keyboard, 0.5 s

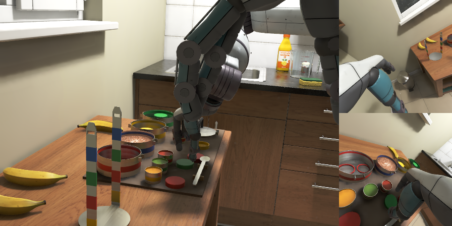R 66 388 1030, 0 100 0, -44 0 90, 36, tips 21 19 153, 21 97 155, 9 54 93. L 99 83 355, 0 100 0, 99 0 -10, 119, tips 22 14 152, 30 -130 154, 6 -130 154. Base. Camera 447, 1 26 96, 100 -5 0

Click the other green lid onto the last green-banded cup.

R> d1 f29 x3 thumb 0 3 0 index 0 -3 0
